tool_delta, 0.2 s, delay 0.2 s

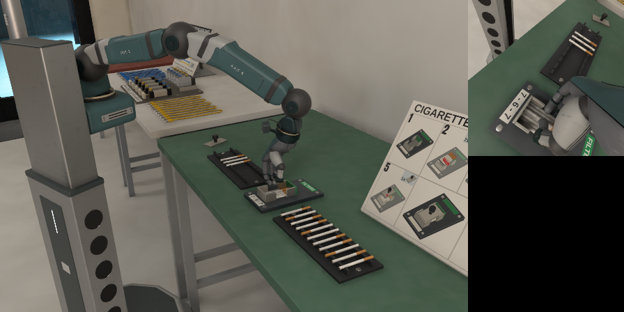R 75 553 1098, -3 88 -47, -38 42 82, 5, tips 17 33 107, 18 62 108, 7 43 72. Base. Camera 590, -2 38 92, 100 6 0

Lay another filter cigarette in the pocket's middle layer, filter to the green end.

R508532468501502500499t500500501i500498500m500500501
